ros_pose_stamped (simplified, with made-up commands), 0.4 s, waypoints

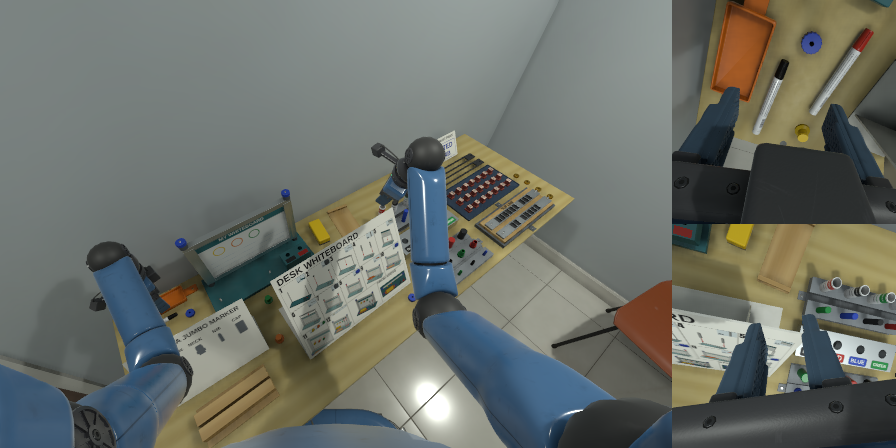R 659 -136 349, 38 20 -90, 82 -52 23, 33. L 453 518 139, 1 1 -100, -68 -73 -2, 75. Base. Head 0 52. Camera 106 0 918, 62 0 -78, 0 -100 0
right_pose: {position: {x: 0.6587, y: -0.1365, z: 0.3488}, orientation: {x: 0.843, y: 0.491, z: 0.220, w: 0.011}}
right_gripper: {position: 0.0325}
left_pose: {position: {x: 0.4528, y: 0.5179, z: 0.1392}, orientation: {x: -0.931, y: 0.366, z: -0.004, w: 0.009}}
left_gripper: {position: 0.0754}
base: {forward: 0.0000, left: 0.0000, turn_left: 0.000}
head: {pan: -0.001, tilt: 0.900}

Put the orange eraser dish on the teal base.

right_pose: {position: {x: 0.6587, y: -0.1364, z: 0.3487}, orientation: {x: 0.843, y: 0.491, z: 0.220, w: 0.011}}
left_pose: {position: {x: 0.4608, y: 0.5457, z: 0.1285}, orientation: {x: -0.897, y: 0.441, z: 0.000, w: 0.003}}
base: {forward: 0.0001, left: -0.0001, turn_left: 0.000}
head: {pan: 0.000, tilt: 0.902}
